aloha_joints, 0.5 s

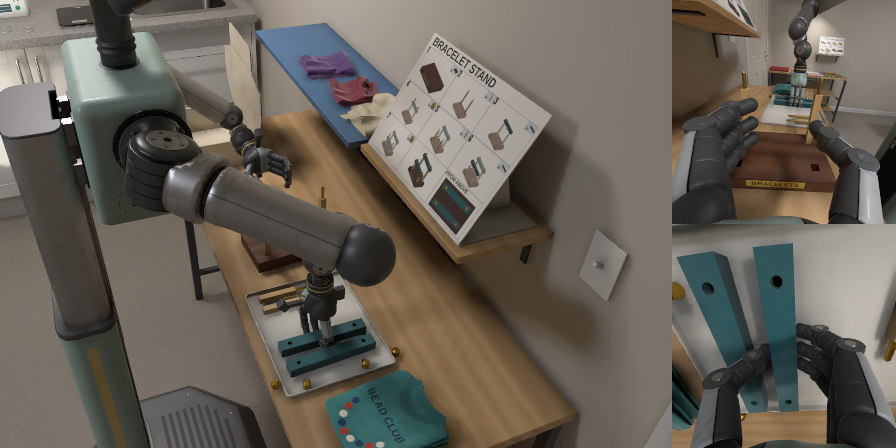R joints 75 43 -118 115 -60 -26 69, 364 -207 29, 1 -1 -100, 1 100 -1, 24, tips 0 -22 144, 23 20 147, 0 20 146, -23 20 146. L joints 21 66 -59 84 -30 70 111, 406 243 163, 7 -100 0, -100 -7 0, 59, tips 0 39 145, 23 -38 147, 0 -38 147, -23 -37 147. Torso joints 845. Base. Camera -17 -1105 1113, 33 72 -61, 92 -39 3
[0.358, 1.145, -1.030, 1.460, -0.515, 1.218, 1.929, 0.47, 0.000, 0.039, 0.145, 0.023, -0.038, 0.147, 0.000, -0.038, 0.147, -0.023, -0.037, 0.147, 1.315, 0.750, -2.052, 2.010, -1.041, -0.448, 1.202, 0.19, 0.000, -0.022, 0.144, 0.023, 0.020, 0.147, 0.000, 0.020, 0.146, -0.023, 0.020, 0.146, 0.845, 0.000, 0.000, 0.000]

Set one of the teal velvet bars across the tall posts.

[0.357, 1.145, -1.030, 1.460, -0.515, 1.218, 1.929, 0.47, 0.000, 0.039, 0.145, 0.023, -0.038, 0.147, 0.000, -0.038, 0.147, -0.023, -0.038, 0.147, 1.361, 0.773, -2.029, 2.074, -1.101, -0.426, 1.252, 0.08, 0.000, 0.003, 0.133, 0.023, 0.005, 0.142, 0.000, 0.006, 0.141, -0.023, 0.006, 0.142, 0.845, 0.000, 0.000, 0.000]
